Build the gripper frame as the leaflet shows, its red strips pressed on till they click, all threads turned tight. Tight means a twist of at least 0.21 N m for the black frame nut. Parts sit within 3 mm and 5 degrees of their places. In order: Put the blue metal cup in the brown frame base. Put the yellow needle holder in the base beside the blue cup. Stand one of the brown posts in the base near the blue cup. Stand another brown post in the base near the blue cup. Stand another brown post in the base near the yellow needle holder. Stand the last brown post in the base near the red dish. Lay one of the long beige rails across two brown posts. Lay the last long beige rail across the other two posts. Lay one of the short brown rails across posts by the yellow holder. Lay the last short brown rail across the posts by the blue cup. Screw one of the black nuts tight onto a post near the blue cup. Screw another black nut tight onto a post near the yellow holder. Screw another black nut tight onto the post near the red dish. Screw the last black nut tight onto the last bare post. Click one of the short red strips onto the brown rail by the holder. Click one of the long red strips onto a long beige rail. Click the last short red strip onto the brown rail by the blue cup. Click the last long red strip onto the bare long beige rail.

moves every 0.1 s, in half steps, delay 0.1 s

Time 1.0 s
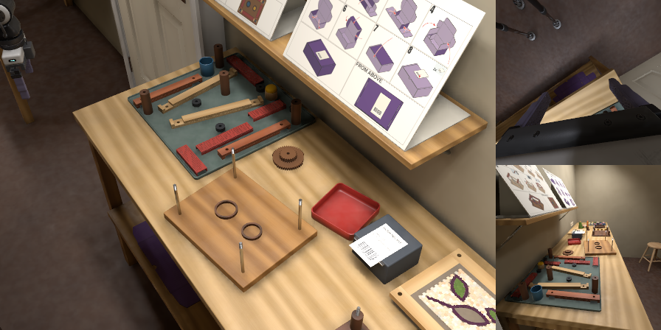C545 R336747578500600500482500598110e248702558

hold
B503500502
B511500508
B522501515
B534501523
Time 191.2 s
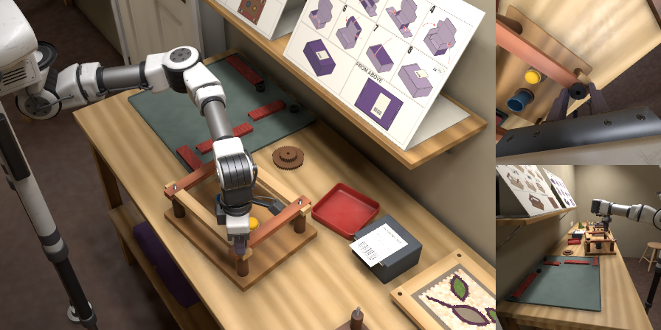C545 R481772455500600500513500401038e451713540

R500500500500386500500
R500500500500384500500
R500500500500384500500
R500500500500384500500e497492499
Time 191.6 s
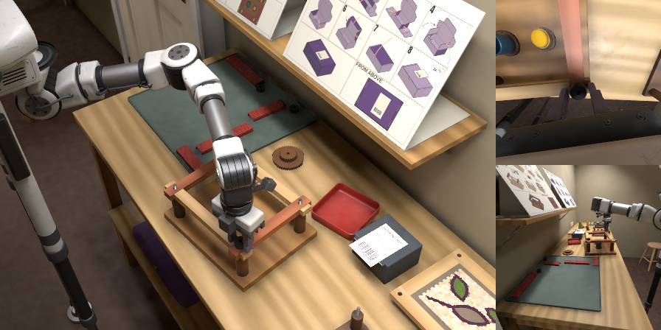C545 R481772455500600500582500443038e450710540

R500500500500408500500
R500500500501454502500
R500498500
R500500500500500500500
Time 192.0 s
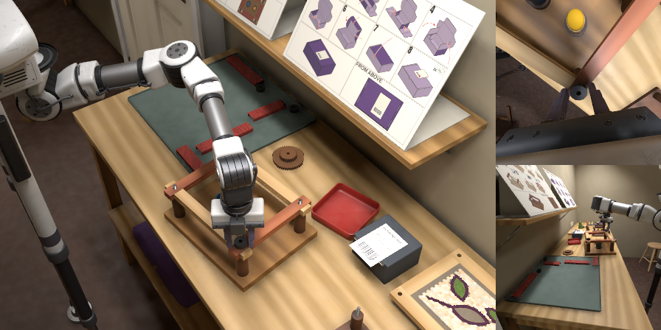C545 R481772455500600500600500501038e450709540

hold
R500500500500500500478
hold
hold
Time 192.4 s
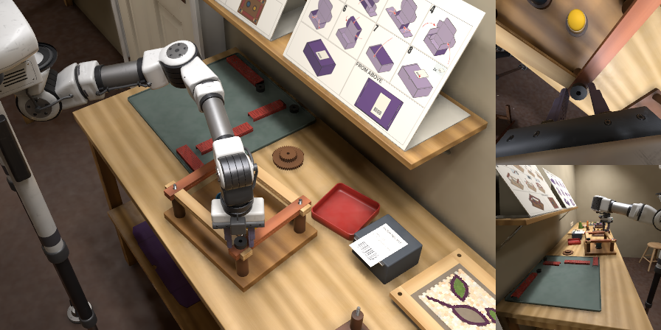C545 R481772455500600500600500502038e450709540

hold
hold
hold
R498500501500524500500
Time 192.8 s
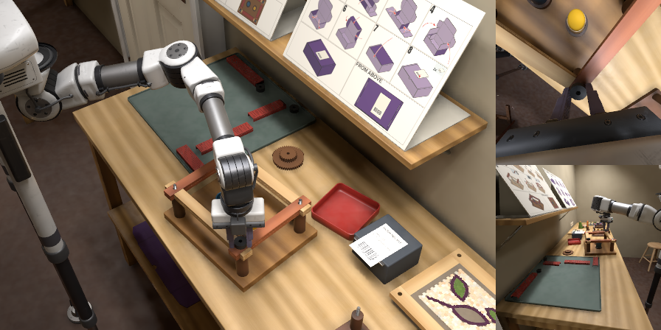C545 R481772455500600500600500502029e450709540

R498500501500570500500
R498500501500604500500
R498500501500614500500
R500500500498616501500
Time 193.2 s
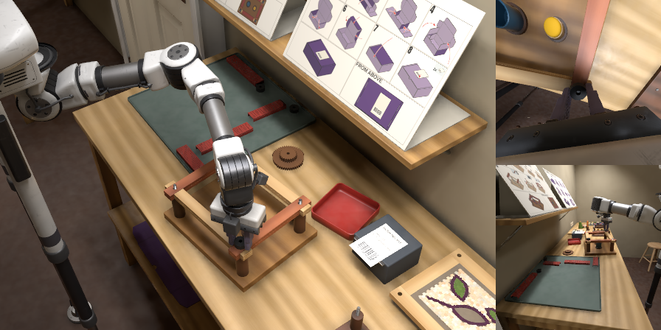C545 R481772455500600500587500451029e450710540

R500500500498616501500
R500500500500616500500
R500500500500616500500
R500500500498616501500
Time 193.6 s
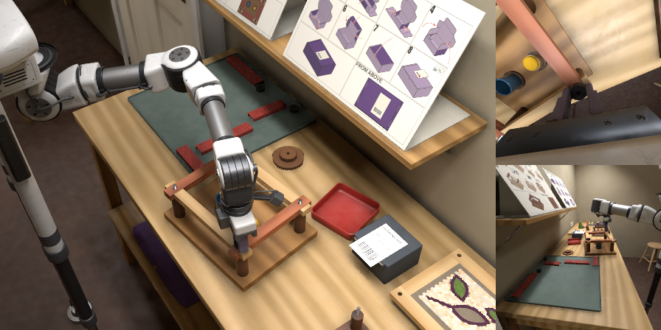C545 R481772455500600500523500403029e450712540

R500500500498616501500
R500500500498616501500
R499500498498616501500
R499500498498616501500
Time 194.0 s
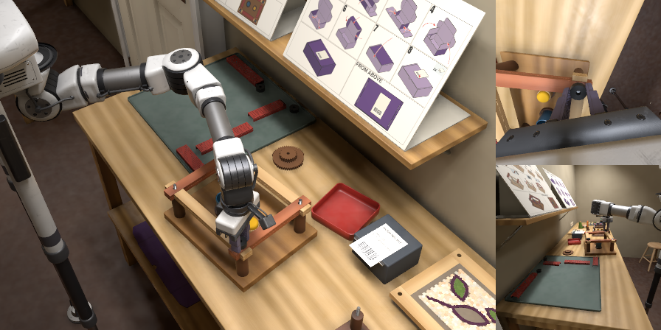C545 R481772455500600500443500418029e451714540

R499500498498616501500
R499500498498616501500e501514502
R499498498498616501500
R499498498498618501500
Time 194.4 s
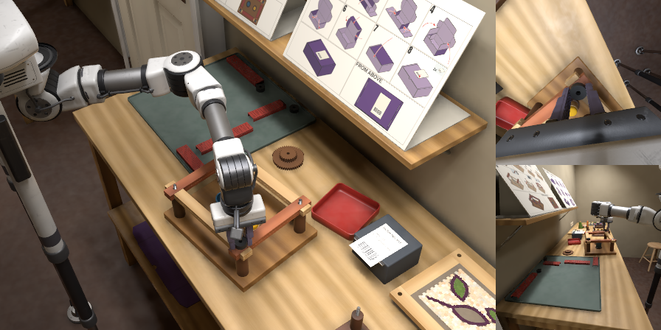C545 R481772455500600500401500487029e451716540

R499498498498618501500
R499498498499616503500
R499498498499616503500
R499498498499616503500
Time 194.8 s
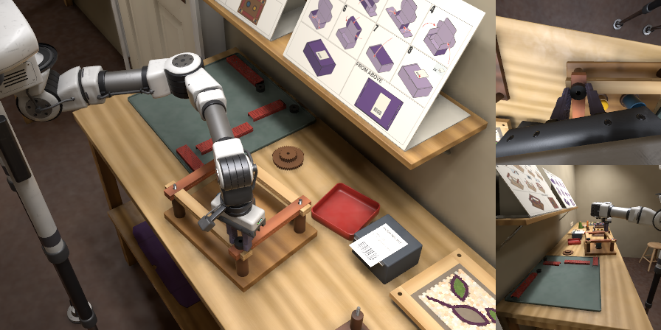C545 R481773455500600500424500565029e451717540

R497498499501616502500
R497498499500616500500
R497498499500616500500
R497498499501616502500
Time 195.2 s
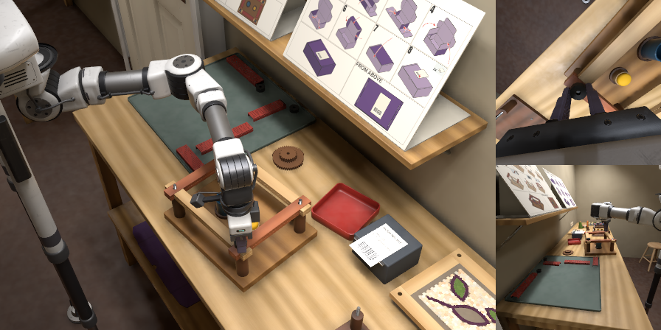C545 R482773455500600500498500600029e451718541

R497498499501616502500
R497498499500616500500
R497498499500616500500
R497498499500592500500e500508500
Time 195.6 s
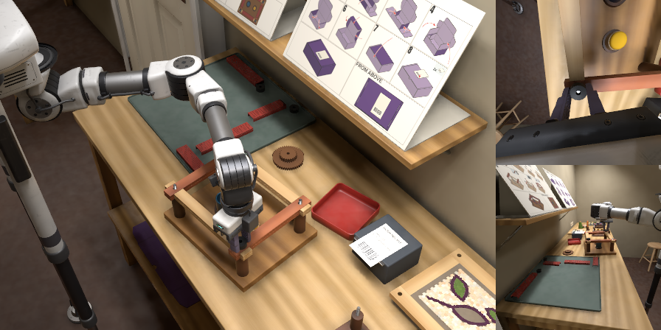C545 R481773455500600500573500569029e451719541

R497498499500548500500
hold
hold
R498498501500500500510
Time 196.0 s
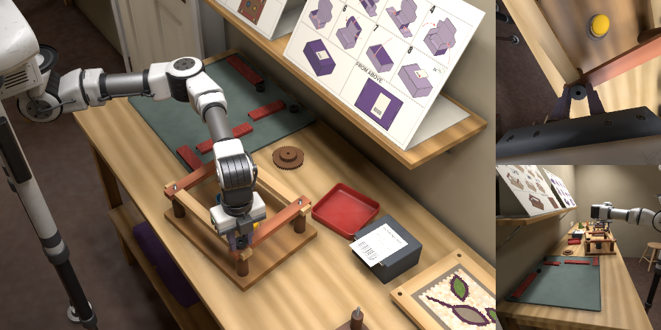C545 R481773455500600500591500542029e451720540

R498498501500500500509
hold
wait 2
R500500500
R500500500501490502500
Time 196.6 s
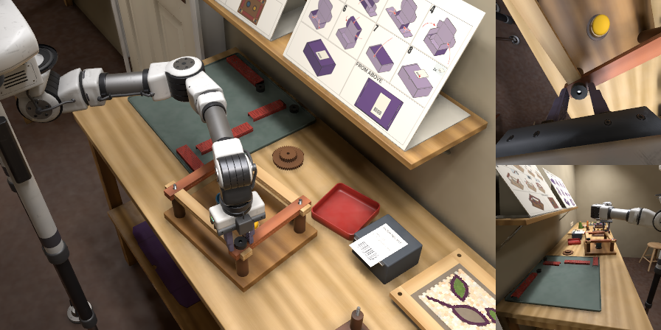C545 R481772455500600500591500542038e451720541

R500500500501452502500
R500500500500412500500
R500500500500390500500
R500500500500384500500
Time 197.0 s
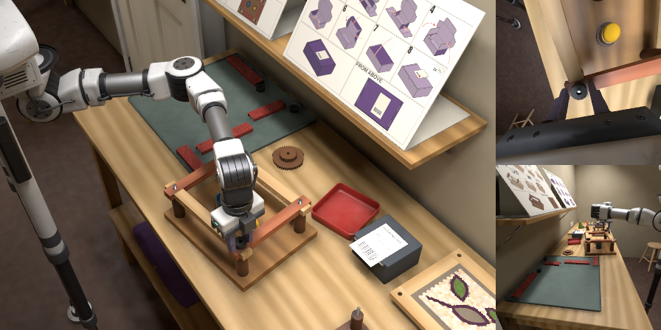C545 R481772455500600500572500569038e451720540

R502500499500384500500
R500500500500384500500
R500500500500384500500
R500500500502384499500
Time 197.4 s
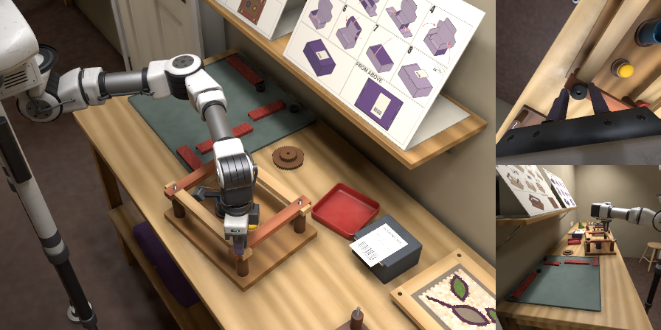C545 R481772455500600500498500600038e451718540

R500500500500384500500
R500500500500384500500
R500500500500384500500
R500500500500384500500
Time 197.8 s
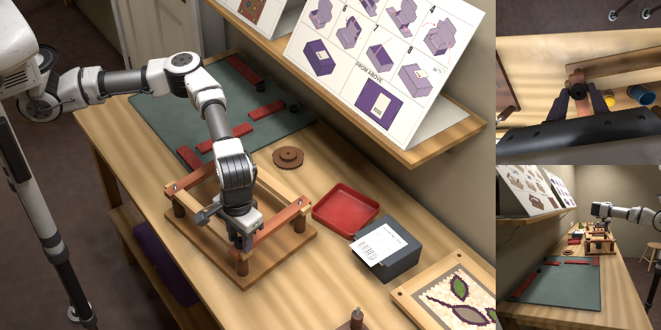C545 R481772455500600500424500565038e451717540

R500500500500384500500e500500500
R500500500500384500500
R500500500500384500500
R500500500500384500500
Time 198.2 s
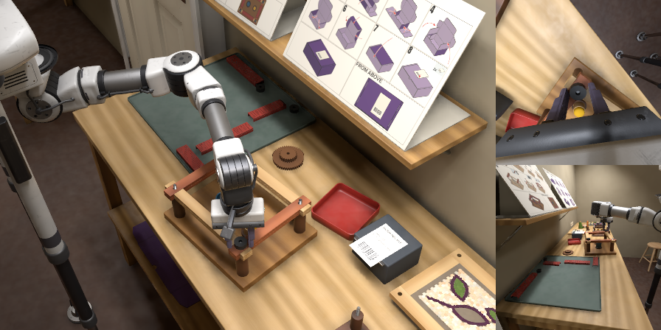C545 R481772455500600500401500487038e451716540

R500500500500384500500
R500500500500384500500
R500500500500384500500
R500500500500384500500
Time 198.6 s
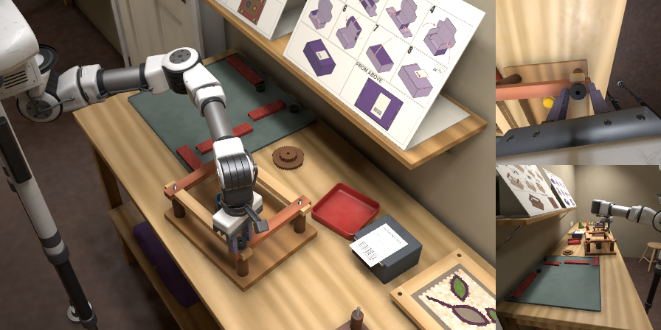C545 R481772455500600500443500418038e450714540

R500500500500384500500
R500500500500384500500
R500500500500384500500
R500500500501384502500
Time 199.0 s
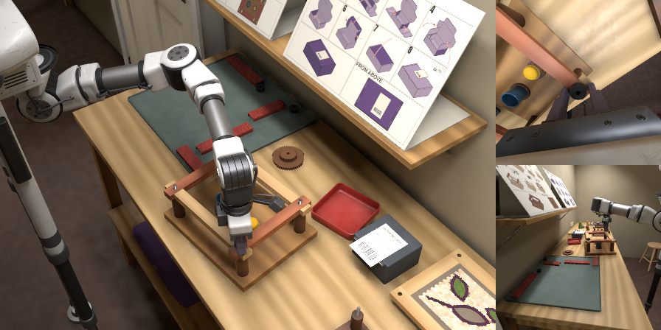C545 R481772455500600499523499403038e450711540

R500500500501384502500
R500500500502384499500
R498498501502384499500
R498500501500392500500
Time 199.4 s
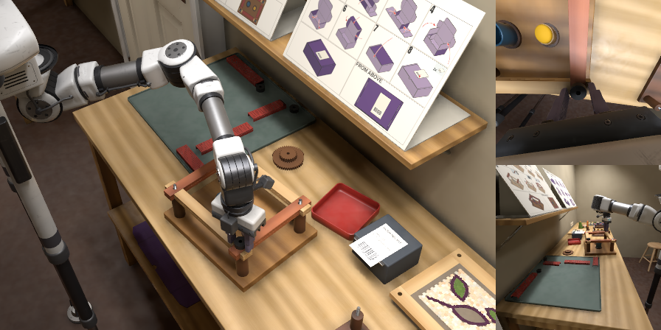C545 R481772455500600500588500452038e449707540

R500500500500430500500
hold
hold
hold
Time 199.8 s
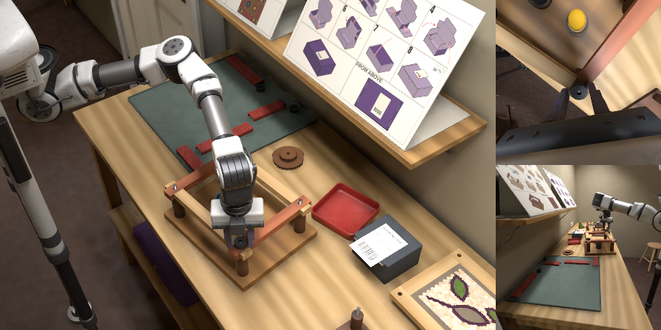C545 R481772455500600500600500502038e449705539

hold
hold
R501504502
hold
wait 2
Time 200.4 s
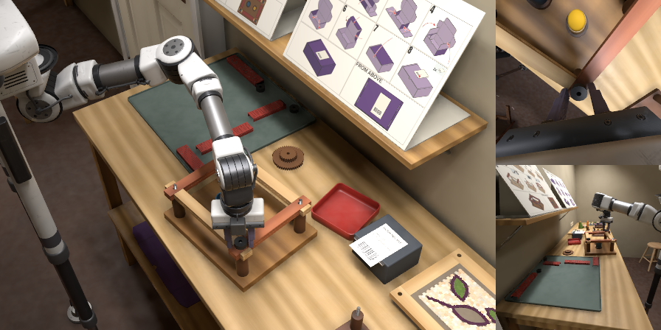C545 R481773455500600500600500501038e449705539

R499500498500500500479
hold
hold
hold
hold
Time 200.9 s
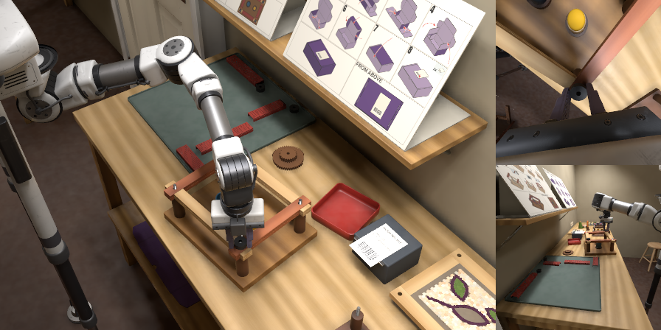C545 R481773455500600500600500502029e449705539

hold
R500500500500508500500
R500500500500546500500
R500500500498588501500
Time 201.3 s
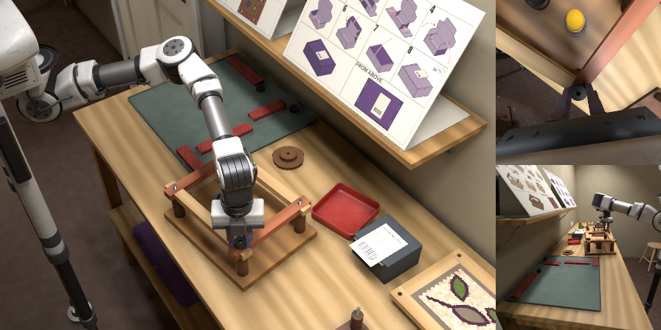C545 R481773455500600500600500496028e449705539

R500500500498610501500
R500500500500616500500
R500500500500616500500
R500500500500616500500
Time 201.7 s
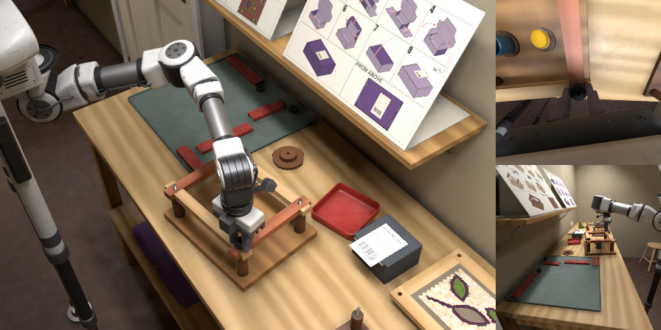C545 R481773455500600500568500427028e450708540

R500500500500616500500
R498500501500616500500
R498498501500616500500
R498498501500616500500
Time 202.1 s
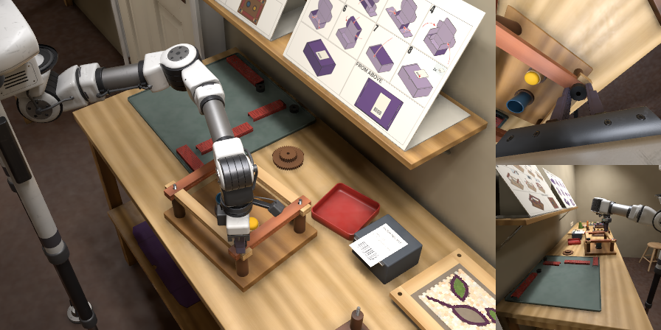C545 R481773455500600500491500400028e450711540

R500498500498616501500e504522500
R500498500498616501500
R500498500498616501500
R498498501500616500500
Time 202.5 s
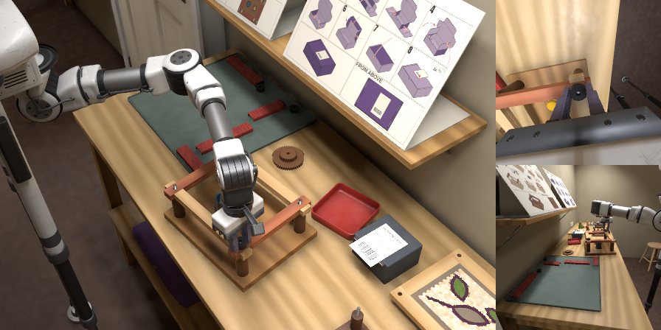C545 R481773455500600500420500440028e451715540

R498498501500616500500
R500498500498616501500
R500498500501616502500
R500498500500616500500
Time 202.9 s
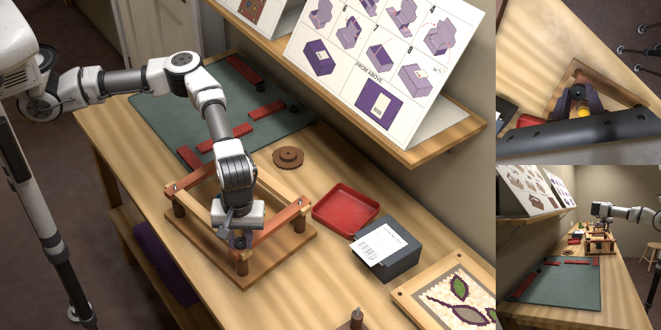C545 R481773455500600500402500519028e451716541

R500498500500616500500
R500498500500616500500
R500498500500616500500
R500498500500616500500
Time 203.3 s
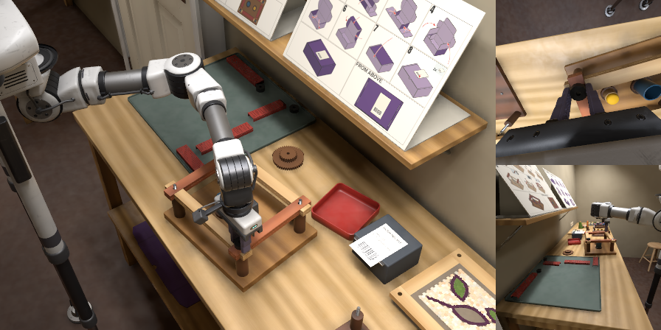C545 R481773455500600500448500585028e451718540

R500498500500618500500
R500498500500618500500
R500498500500616500500
R500498500500616500500
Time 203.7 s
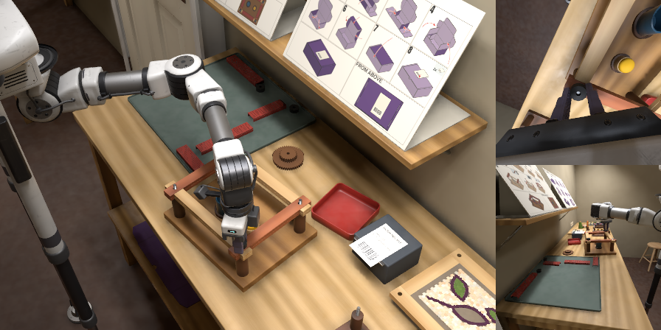C545 R481773455500600500529500596028e451719541

R500498500500616500500
R500498500500608500500e501508497
R500496500500570500500
hold
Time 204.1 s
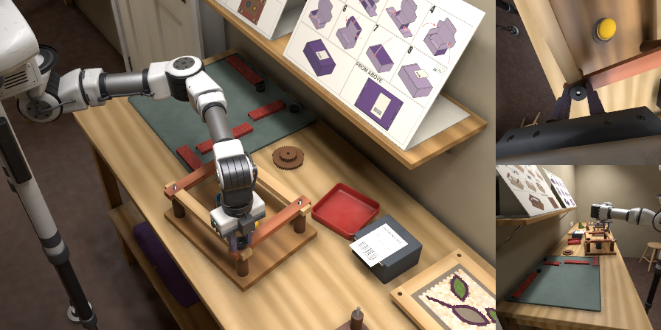C545 R481773455500600500588500547028e451720541

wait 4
R499494498
hold
R499492498
hold
hold
R500492500500500500510
R499492498500500500509
hold
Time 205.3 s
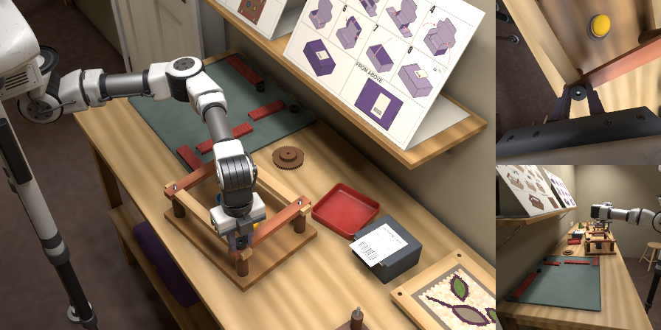C545 R481773455500600500590500543028e451720541

hold
hold
hold
R501504502501476502500
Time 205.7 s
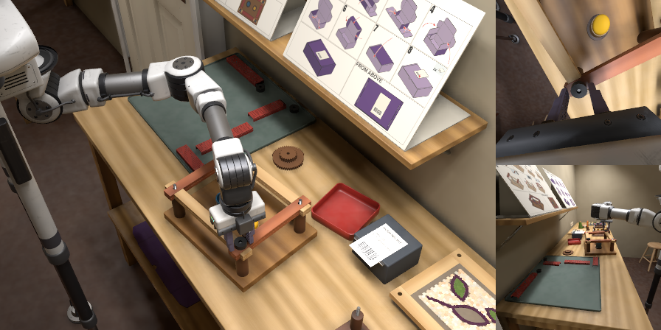C545 R481772454500600500590500543037e451720540

R499502503501432502500
R498500501500398500500
R500500500500388500500
R500500500500386500500
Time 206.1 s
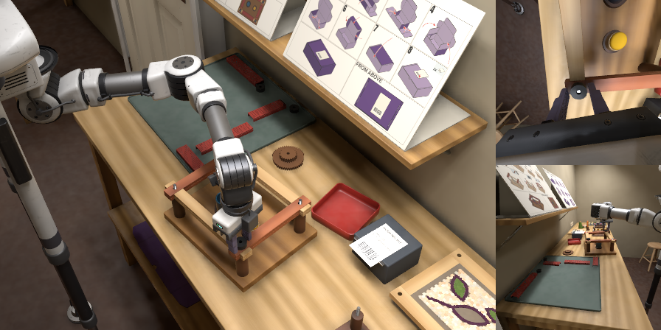C545 R481772455500600500557500582037e451719540

R500502500500386500500e502502499
R500502500500384500500
R500502500500384500500
R500500500500386500500
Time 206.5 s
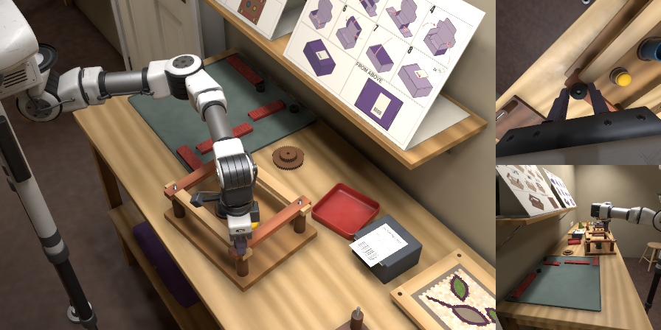C545 R481773455500600500478500598037e451719540

R500498500500386500500
R500500500500386500500
R500500500501386502500
R500500500501384502500
